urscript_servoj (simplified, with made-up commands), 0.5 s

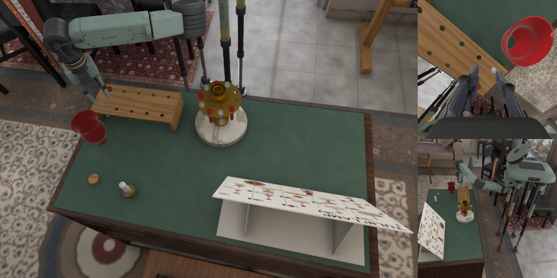R joints -42 113 80 93 67 99 76, 725 -75 172, 0 1 -100, 76 -65 -1, 36. Torso joints 610. Base. Camera 1116 559 920, -41 -25 -88, -37 92 -9
servoj([-0.7286, 1.9690, 1.3966, 1.6219, 1.1648, 1.7208, 1.3183])
rq_move(179)
set_torso([0.610])
set_base([0.000, 0.000, 0.0000])

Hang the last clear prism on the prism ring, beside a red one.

servoj([-0.6819, 1.9364, 1.4520, 1.6432, 1.1990, 1.6560, 1.3241])
